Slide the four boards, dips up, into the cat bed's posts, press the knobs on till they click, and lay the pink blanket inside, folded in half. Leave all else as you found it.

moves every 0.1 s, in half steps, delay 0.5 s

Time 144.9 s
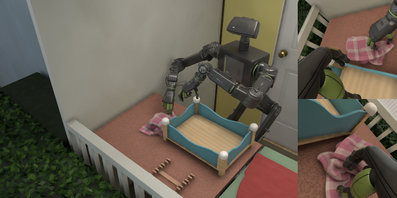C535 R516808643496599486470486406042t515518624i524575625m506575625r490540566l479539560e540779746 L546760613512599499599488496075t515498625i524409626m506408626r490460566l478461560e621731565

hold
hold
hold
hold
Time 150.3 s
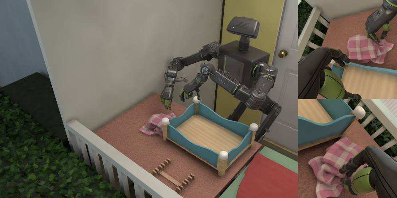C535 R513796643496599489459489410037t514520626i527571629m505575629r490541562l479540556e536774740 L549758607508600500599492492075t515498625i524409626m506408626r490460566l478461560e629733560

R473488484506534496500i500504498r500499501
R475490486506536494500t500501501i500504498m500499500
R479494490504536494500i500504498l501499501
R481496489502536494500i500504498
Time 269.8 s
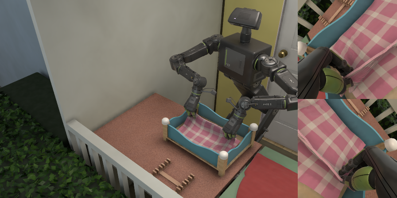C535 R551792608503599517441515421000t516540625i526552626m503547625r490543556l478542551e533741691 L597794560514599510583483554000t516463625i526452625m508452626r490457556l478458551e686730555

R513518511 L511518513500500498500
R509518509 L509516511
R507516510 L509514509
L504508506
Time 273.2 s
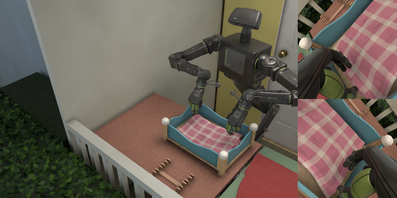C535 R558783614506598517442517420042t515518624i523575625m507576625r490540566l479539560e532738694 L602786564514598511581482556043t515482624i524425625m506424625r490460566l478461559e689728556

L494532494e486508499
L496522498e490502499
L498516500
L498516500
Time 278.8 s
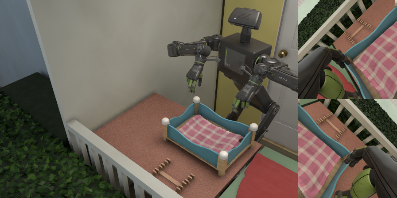C535 R554743615502600502438503421064t515507624i524586625m507586625r490540566l479539560e529719696 L608744563503600503581496558064t515493624i523414625m506414625r490460566l478461559e696721558

hold
hold
hold
hold
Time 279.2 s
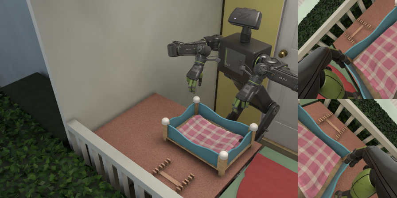C535 R555743615502600502438503421064t515507624i524586625m507586625r490540566l479539560e529719696 L608744563503600503581496558064t515493624i523414625m506414625r490460566l478461559e696721558

hold
hold
hold
hold
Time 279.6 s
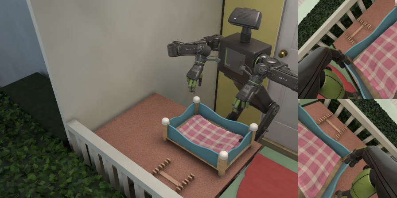C535 R555743615502600502438503421064t515507624i524586625m507586625r490540566l479539560e529719696 L608744563503600503581496558064t515493624i523414625m506414625r490460566l478461559e696721558

done
